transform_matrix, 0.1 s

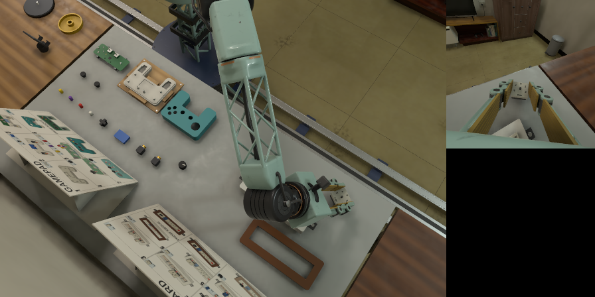R 990 -482 68, 40 59 -70, 83 -56 1, 46. Base. Camera 925 -903 1124, -26 30 -92, 80 60 -3
matrix: 0.383 0.831 0.403 0.990 0.583 -0.556 0.592 -0.482 0.716 0.008 -0.698 0.068; gripper: 0.046
base: 0.000 0.000 0.000

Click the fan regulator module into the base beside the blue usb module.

matrix: 0.459 0.739 0.493 0.988 0.521 -0.673 0.524 -0.481 0.719 0.016 -0.694 0.079; gripper: 0.037
